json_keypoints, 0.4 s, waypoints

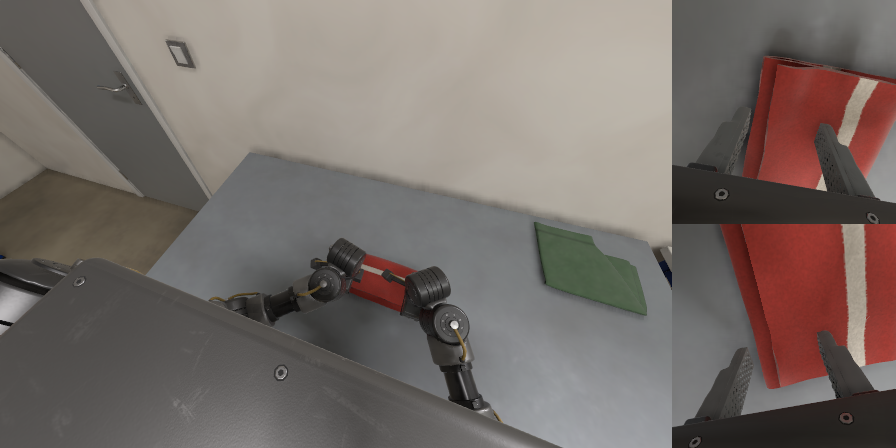R 402 -96 841, 15 0 -99, 99 -1 15, 58. L 409 93 840, 14 0 -99, 99 -1 14, 58. Base. Head 20 54. Camera 120 25 1553, 55 20 -81, 34 -94 0
{"right": {"points": [384.6, -95.9, 959.4, 363.5, -96.0, 835.0, 440.8, -96.9, 846.4]}, "left": {"points": [391.4, 93.1, 958.6, 447.2, 92.9, 845.4, 369.9, 93.6, 834.3]}, "base": [0.0, 0.0, 0.000], "head": [0.350, 0.948]}

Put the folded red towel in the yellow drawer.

{"right": {"points": [385.0, -95.9, 940.4, 363.9, -96.0, 816.0, 441.2, -96.8, 827.4]}, "left": {"points": [391.7, 93.4, 941.0, 447.6, 93.1, 827.8, 370.3, 93.8, 816.6]}, "base": [-0.1, 0.0, 0.000], "head": [0.347, 0.948]}
